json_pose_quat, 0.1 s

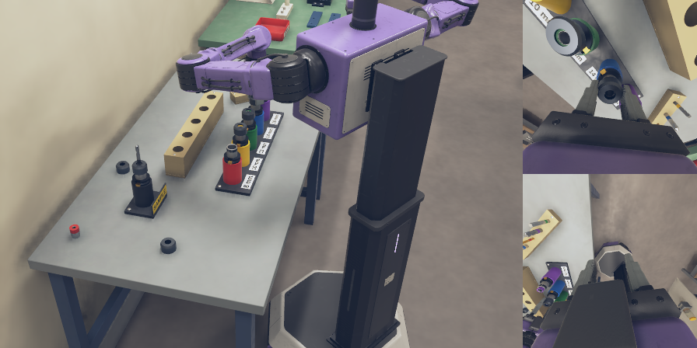R 390 -420 273, 0 0 -100, -68 -73 0, 54. L 447 10 142, 0 1 -100, 98 -21 0, 41. Base. Camera -848 1182 1125, 59 -55 -60, -67 -74 1
{"right": {"position": [0.390, -0.420, 0.273], "rotation": [0.002, -0.931, 0.365, 0.001], "gripper": 0.054}, "left": {"position": [0.447, 0.010, 0.142], "rotation": [0.003, -0.777, -0.629, -0.002], "gripper": 0.041}, "base": [0.000, 0.000, 0.000]}

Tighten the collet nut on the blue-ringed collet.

{"left": {"position": [0.447, 0.009, 0.142], "rotation": [0.000, -0.934, -0.358, 0.001], "gripper": 0.031}}
